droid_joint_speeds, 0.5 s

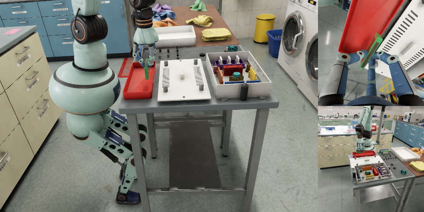R joints 36 -7 137 9 43 -39, 213 -166 107, -1 0 -100, 100 -6 -1, 5, tips 0 -17 146, 7 5 144, -4 5 146. Torso joints 202. Base. Camera 276 -1119 513, -3 84 -54, 100 -1 -7

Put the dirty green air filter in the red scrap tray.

[-0.07, 0.26, 0.07, 0.01, -0.29, 0.05, 0.94, 0.000, 0.000, 0.000, 0.000, 0.000, 0.000, 0.000, 0.000, 0.000, 0.000, 0.000, 0.000, 0.000]
